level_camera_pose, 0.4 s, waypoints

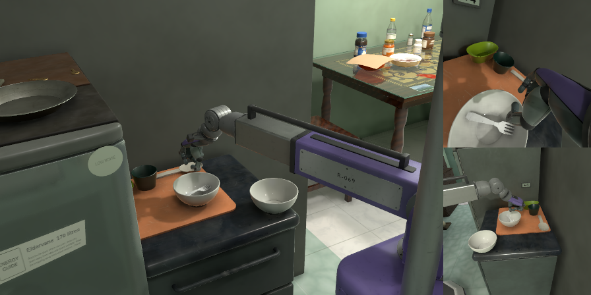R -138 718 1292, -13 99 -10, -60 0 80, 9, tips 17 28 104, 18 68 105, 6 36 86, -9 31 78, -18 32 70. Camera 827, -2 45 89, 100 5 0
R465679573487599490440500580009t500500500i500500500m500500500r500500500l500500500

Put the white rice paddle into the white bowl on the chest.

R453685602486599497452496588013t500497500i500504500r500500499
